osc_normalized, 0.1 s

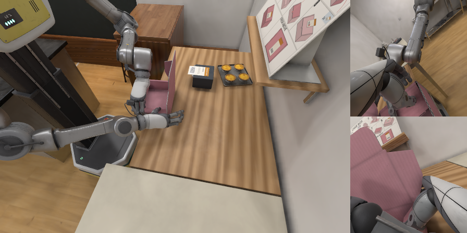R 642 0 881, 13 87 -47, 99 -11 8, 102, tips 10 -5 134, 25 113 134, 7 113 135, -12 113 131. L 514 -36 891, 9 -14 -99, -8 99 -15, 38, tips 14 -24 134, 25 -78 135, 6 -77 135, -11 -78 131. Base. Camera 812 -436 1478, -18 55 -81, 96 27 -3

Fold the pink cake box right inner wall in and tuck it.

[0.000, 0.000, 0.003, 0.000, 0.000, 0.000, -0.98, 0.000, 0.000, 0.000, 0.000, 0.000, 0.000, 0.000, 0.000, 0.000, 0.000, 0.000, 0.000, 0.001, -0.001, -0.049, 0.000, 0.003, 0.017, 0.27, 0.000, 0.000, 0.000, 0.000, 0.000, 0.000, 0.000, 0.000, 0.000, 0.000, 0.000, 0.000, 0.000, 0.000, 0.000]
